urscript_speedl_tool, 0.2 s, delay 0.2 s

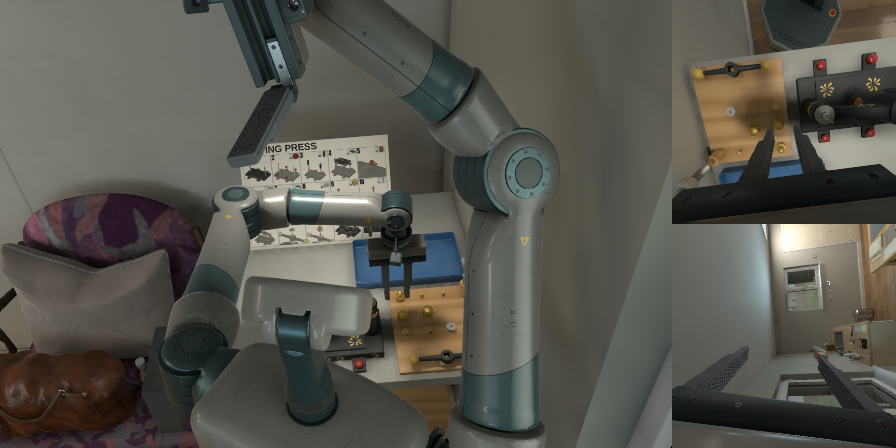R -107 216 421, -15 -8 -98, 22 97 -12, 128. L 62 1145 1042, 0 100 0, -100 0 -7, 36. Base. Camera 2119, -5 66 75, 100 7 0

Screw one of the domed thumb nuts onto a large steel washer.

speedl(in_tool([0.000, 0.000, 0.000, 0.00, 0.00, 0.00]), a=5) # right
rq_move(0) # right
speedl(in_tool([-0.008, -0.022, 0.099, 0.02, 0.00, -0.22]), a=5) # left
rq_move(183) # left
set_base([0.000, 0.000, 0.00])
